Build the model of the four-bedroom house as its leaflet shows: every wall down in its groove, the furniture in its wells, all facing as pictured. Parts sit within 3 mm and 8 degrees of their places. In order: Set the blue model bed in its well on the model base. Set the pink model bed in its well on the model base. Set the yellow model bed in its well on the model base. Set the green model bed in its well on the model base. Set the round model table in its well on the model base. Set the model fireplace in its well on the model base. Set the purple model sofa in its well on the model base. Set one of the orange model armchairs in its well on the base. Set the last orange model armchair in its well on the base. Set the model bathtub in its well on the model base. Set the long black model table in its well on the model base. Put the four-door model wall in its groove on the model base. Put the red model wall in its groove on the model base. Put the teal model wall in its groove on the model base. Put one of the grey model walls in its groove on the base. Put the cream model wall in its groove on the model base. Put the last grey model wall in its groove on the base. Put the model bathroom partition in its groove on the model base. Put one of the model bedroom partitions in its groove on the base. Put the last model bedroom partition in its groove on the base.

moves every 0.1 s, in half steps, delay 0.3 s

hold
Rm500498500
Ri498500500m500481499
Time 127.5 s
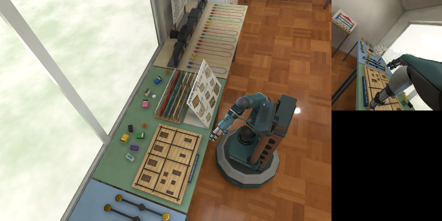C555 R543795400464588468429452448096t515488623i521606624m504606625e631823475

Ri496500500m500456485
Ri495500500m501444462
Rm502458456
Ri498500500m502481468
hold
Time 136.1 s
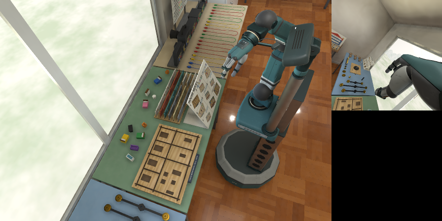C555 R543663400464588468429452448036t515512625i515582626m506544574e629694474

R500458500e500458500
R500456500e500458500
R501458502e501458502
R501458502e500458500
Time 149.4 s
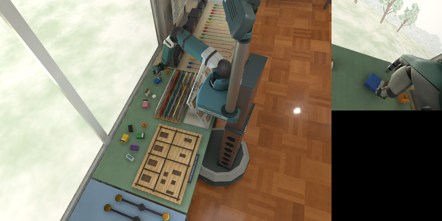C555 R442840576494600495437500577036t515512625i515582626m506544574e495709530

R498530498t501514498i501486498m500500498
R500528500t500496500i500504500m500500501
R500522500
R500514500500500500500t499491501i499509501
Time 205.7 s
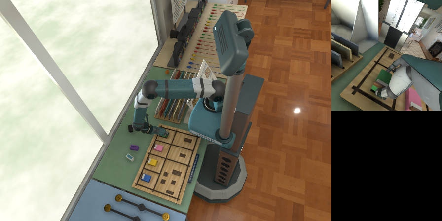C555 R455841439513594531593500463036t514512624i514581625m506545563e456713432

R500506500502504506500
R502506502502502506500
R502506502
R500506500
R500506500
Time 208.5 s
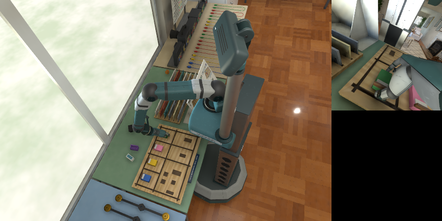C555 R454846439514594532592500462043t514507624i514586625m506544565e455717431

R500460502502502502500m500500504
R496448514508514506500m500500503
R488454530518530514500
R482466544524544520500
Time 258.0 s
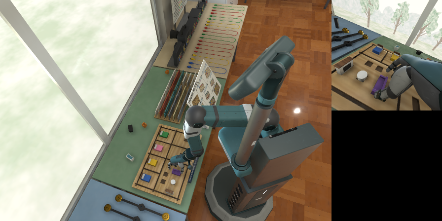C555 R473839372485593466407499538044t515506625i515586626m507544573e510704382

R419480586518494496500
R429482576516494496500
R442484564513496496500
R458488548510496499500
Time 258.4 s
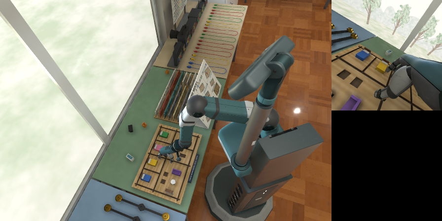C555 R457834388487597478406496535042t515508625i515586626m507544574e511699392

R472494532507496499500
R487496515
hold
hold
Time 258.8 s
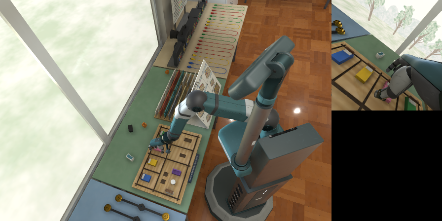C555 R444831402491599487405495531042t515508625i515586626m507544574e512700398

R501500501
B501500499
B508500490
B520500475
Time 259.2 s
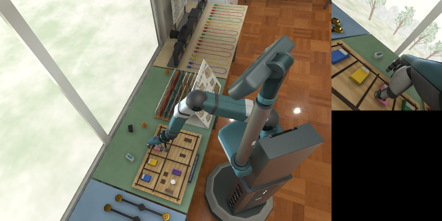C555 R442830404491599489405495530042t515508625i515586626m507544574e512700399

R500502506 B534499458
R499502510 B544498444
R500500506 B552497435
R502498501500500500500 B556496431
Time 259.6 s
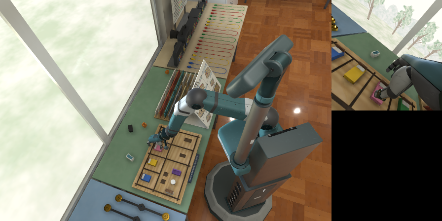C555 R442830411491599490406495533042t515508625i515586626m507544574e512700405

B556496431
B552497436
B546497445
B536498456
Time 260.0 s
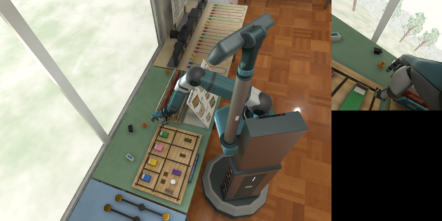C555 R448830461489599491414495550042t515508625i515586626m507544574e515700441

R502498496 B523499473
B511499490
R497498492 B510500500
B521500504
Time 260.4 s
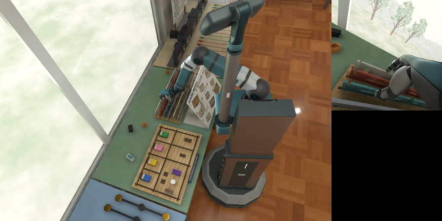C555 R461831505488599493423495564042t515508625i515586626m507544574e524700473

B537500507
B549500509
B555500511
B557500512
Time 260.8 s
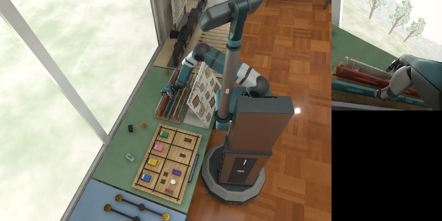C555 R463830511488599494424495565042t515508625i515586626m507544574e525700480

B553500512
R502500501 B544500510
B530500506
B515500503
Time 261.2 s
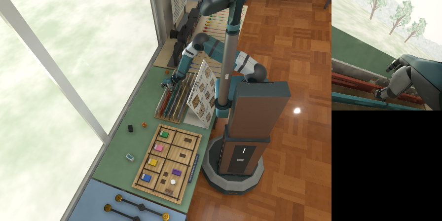C555 R463830531488599493423495563042t515508625i515586626m507544574e526700501

hold
hold
hold
hold
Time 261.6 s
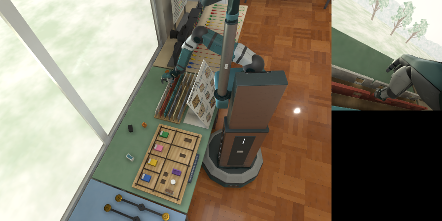C555 R463831542488599492421495561042t515508625i515586626m507544574e526700513

hold
hold
hold
R499496524503500499500
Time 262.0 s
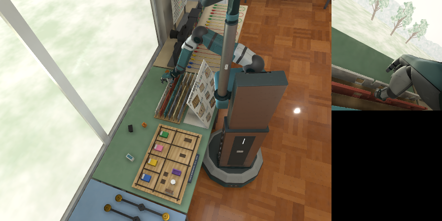C555 R463831542488599493421495561042t515508625i515586626m507544574e526700513

R496490554504500495500
R493486583508500493500
R492484607512498490500
R493496619512496488500
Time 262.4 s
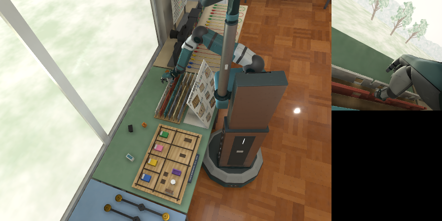C555 R463830544488599493421495562042t515508625i515586626m507544574e527700514

R496512623512496488500
R498532619512496488500
R501544612512494490500
R504546597509494491500
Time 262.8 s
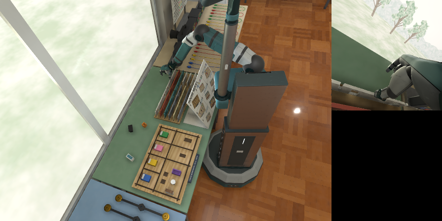C555 R462828565496600500420496560042t515508625i515586626m507544574e530704522

R504542578508496493500
R503532557507496495500
R503520539
R501510521503498499500
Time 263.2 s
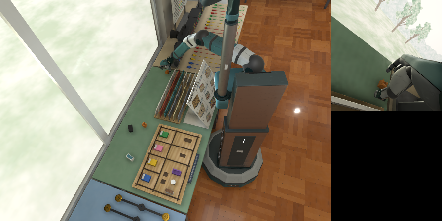C555 R461836588504600507418499557042t515508625i515586626m507544574e532721530

hold
hold
hold
hold
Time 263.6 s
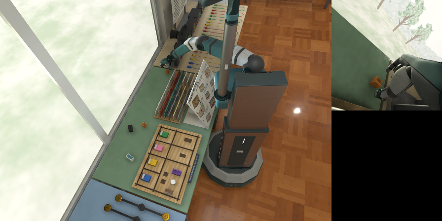C555 R462841597507599510417500555042t515508625i515586626m507544574e534732533

R502518501t500510500i500489500
R502538501
R502542501t500510500i500489500
R500532500t500508500i500494500
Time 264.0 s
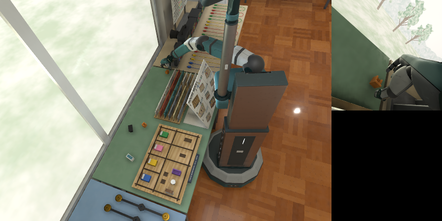C555 R462841598507599511416500555042t515508625i515586626m507544574e534732533

R500518500t500501499i500495499
R499506497t501511498i502485497m500500498
Rt500502499i500496499m499500500
Rt501511498i501490498m500500498
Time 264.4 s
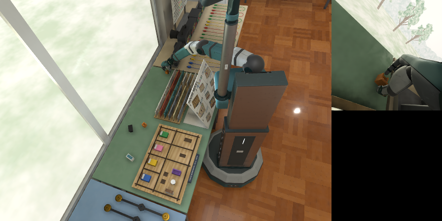C555 R462849598507599511417500555024t515520625i515573626m507544574e534740533

Rt500498501i499507501m500500501
R502500501t500501501i499500501
Rt500499501i500501501m500500501
Rt500502500i500497500m500500498
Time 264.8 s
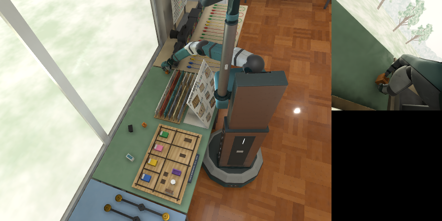C555 R462849597507599511416500555013t516526623i516564624m506543573e534741533

Rt500503499i500496499m500500497
Rt500505500i500496500m500500501
Rt499500500i500501500
Rt500503500i500498500m500500501
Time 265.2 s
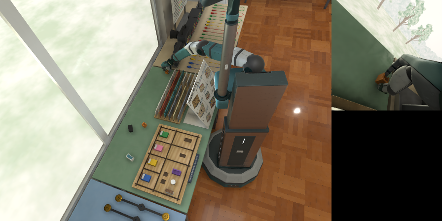C555 R462850597507599511416500555014t515525624i516566625m506543573e534741533

Rm500500498
Ri500496499m500500497
R502502501497502501500t500504499m500500497
R502502501493512505500m500500497
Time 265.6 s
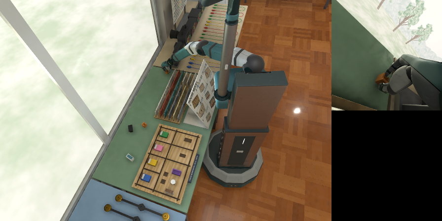C555 R462850597507599511416500555013t515527624i515565625m507543573e534741533

R503502504487522509500
R503500504485526513500
R503502504485528513500
R503500504487528514500
R504500502487526514500
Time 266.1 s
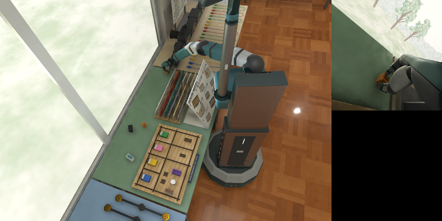C555 R462850598504600505421500562012t515527624i515565625m507543569e535741533

R504500502489526514500
R504502502488526516500
R504500502489526517500
R506500501489526517500
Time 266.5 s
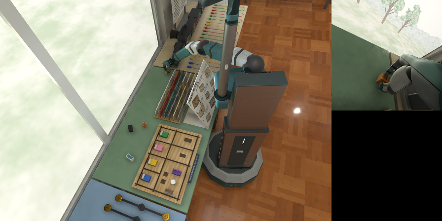C555 R462850598494600495436500577012t515527624i515565625m507543569e535741534

R506500501491526518500
R504502502492522516500
R502502501495512511500
R502500501498504504500
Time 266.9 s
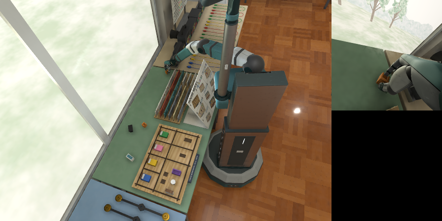C555 R463850598480597489452500588012t515527624i515565625m507543569e536739535

hold
hold
Rt501505499i501495499
R501496498t502510498i502489498m500501499
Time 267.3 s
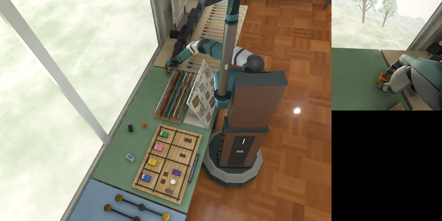C555 R463850598471595488461500592012t515527624i515565625m507543569e536739535

R500478496501498498500t502517496i503483495m500501498
R498456490501492494500t502517495m500500497
R497448479504478482500t501518495i502483494m500500497
R495452464505466471500m500500497
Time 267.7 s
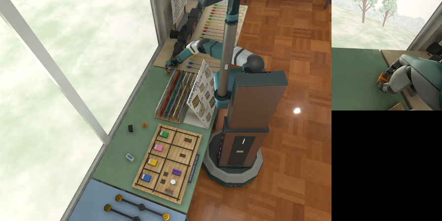C555 R463850598472595488461500592011t515528624i516564625m507544569e536738535

R493458454505458467500
R493460450504452464500t502517495m500501498
R496462449504450464500
R493462450503448466500
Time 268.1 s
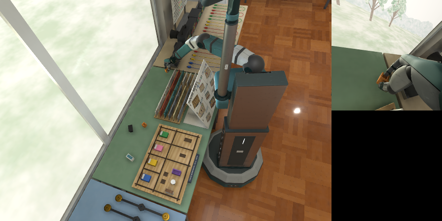C555 R463841593485598487448503586010t515529624i515563625m507544565e535727534

R493464450502448468500
R494466448501448470500
R497470447501448471500
R498476444500446473500
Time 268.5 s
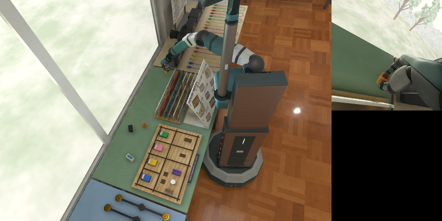C555 R463833583514599490424517562010t515529624i515563625m507545563e532719530

R499484442500446473500
R502492441497446474500
R503498439496446476500
R506502438496444476500
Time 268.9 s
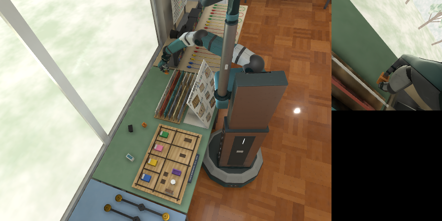C555 R463826573535594501411533530010t515529624i515563625m507545563e529715525

R505502440495444478500
R506502443494448479500
R507502450494454484500
R507502459494462486500
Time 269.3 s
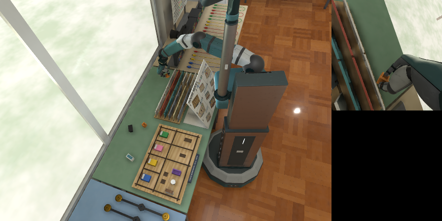C555 R464825561548586517414550492010t516530624i515563625m507545563e525714519

R506502470495472488500
R503502479496482494500
R501500489499492497500
hold
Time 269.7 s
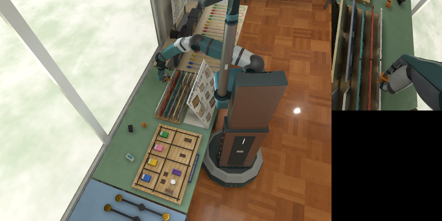C555 R466825550550581531429559462009t516530624i515563625m507545563e522715514

hold
R500500500
hold
R502500501 B493500495
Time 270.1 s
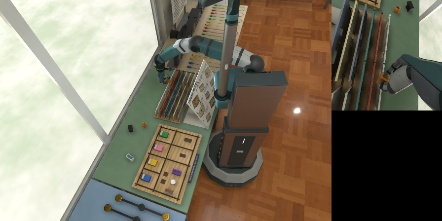C555 R466825548550580534434560455009t516530624i515563625m507545563e522715513

B480500484
B466501472
B454502462
R502498501 B445502455
B440503452
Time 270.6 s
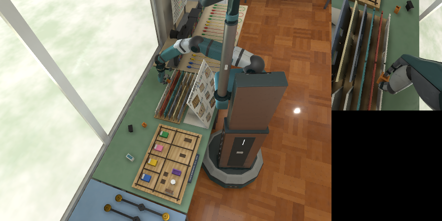C555 R467826547550580533433560456009t516530624i515562625m507545563e522715511

B438503449
B439503452
B445502457
B454502464
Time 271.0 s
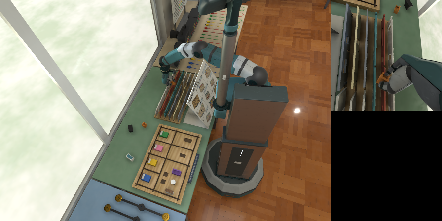C555 R477825540554580526428560465009t516530624i515562625m507545563e526715498

B467501473
B480501485
R498500500 B491500497
B491500511
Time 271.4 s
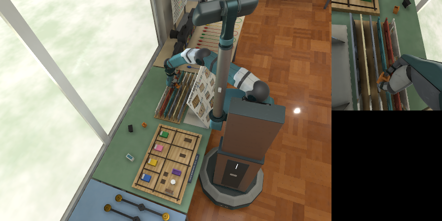C555 R485825532557580519424560475009t516530624i515562625m507545563e529715483

B482500525
B470499539
R497498491 B459498553
R497498493500498500500 B451498562
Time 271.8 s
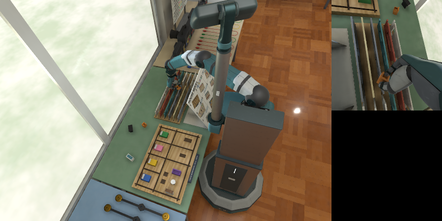C555 R484826528557580518424560476009t516530624i515562625m507545563e528715478

B445497569
B442496574
R500498496t500516495i503483494 B441496575
B442496572
